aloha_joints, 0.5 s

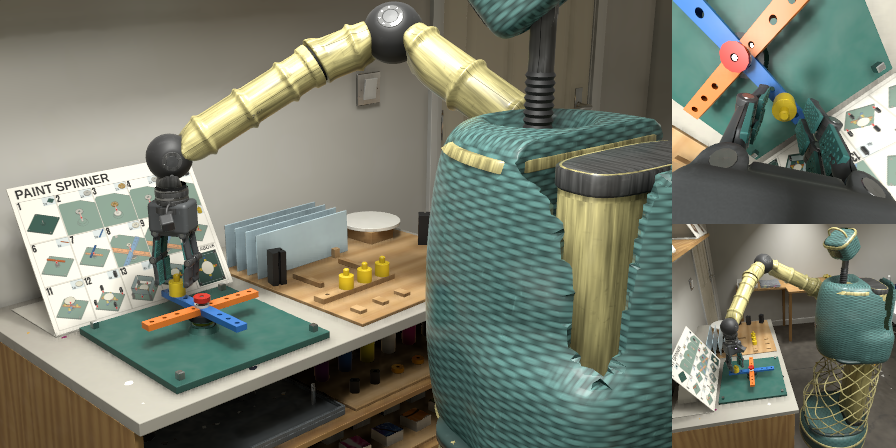R joints 122 -9 55 83 133 61 122, 685 286 106, 0 0 -100, 79 61 0, 46. Torso joints 613. Base. Camera -879 1062 731, 77 -57 -29, -60 -80 -1
[2.130, -0.161, 0.951, 1.447, 2.317, 1.057, 2.133, 0.41, 0.613, 0.000, 0.000, 0.000]

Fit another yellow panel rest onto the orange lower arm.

[2.204, -0.040, 0.950, 1.599, 2.306, 1.043, 2.136, 0.41, 0.613, 0.000, 0.000, 0.000]
